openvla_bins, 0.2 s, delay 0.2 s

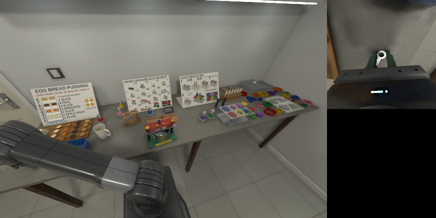R -763 328 649, 0 77 64, 56 53 -64, 26. Base. Camera 685, 0 -76 -64

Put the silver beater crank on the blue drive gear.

128 117 119 128 128 128 3 128 128 128
